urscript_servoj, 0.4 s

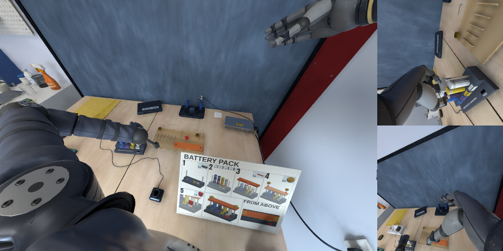R joints 83 12 -29 88 70 -85 68, 561 38 610, -16 80 -57, 98 20 0, 96, tips 15 -12 123, 21 106 124, 4 106 125, -13 107 122, -28 104 102. L joints 76 81 -118 116 14 -84 71, 382 550 115, -25 66 -71, -92 -38 -2, 22, tips 15 -21 124, 15 -73 125, 6 -44 74, -10 -42 64, -22 -39 59. Torso joints 713. Base. Head 29 46. Camera 121 39 686, 61 33 -72, 48 -88 0
servoj([1.4420, 0.2155, -0.5022, 1.5303, 1.2275, -1.4916, 1.1915]) # right
rq_move(0) # right
set_thumb([0.015, -0.012, 0.123]) # right
set_index([0.021, 0.106, 0.124]) # right
set_middle([0.004, 0.106, 0.125]) # right
set_ring([-0.013, 0.107, 0.122]) # right
set_little([-0.028, 0.104, 0.102]) # right
servoj([1.3351, 1.4065, -2.0633, 2.0173, 0.2408, -1.4607, 1.2403]) # left
rq_move(197) # left
set_thumb([0.015, -0.021, 0.124]) # left
set_index([0.015, -0.073, 0.125]) # left
set_middle([0.006, -0.044, 0.074]) # left
set_ring([-0.010, -0.042, 0.064]) # left
set_little([-0.022, -0.039, 0.059]) # left
set_torso([0.713])
set_base([0.000, 0.000, 0.0000])
set_head([0.4983, 0.7978])

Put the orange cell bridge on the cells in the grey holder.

servoj([1.3548, 1.4268, -2.0411, 2.0512, 0.2578, -1.4867, 1.2038]) # left
rq_move(198) # left
set_thumb([0.015, -0.022, 0.124]) # left
set_index([0.015, -0.072, 0.125]) # left
set_ring([-0.010, -0.041, 0.066]) # left
set_little([-0.021, -0.039, 0.059]) # left
set_base([0.000, 0.000, 0.0002])
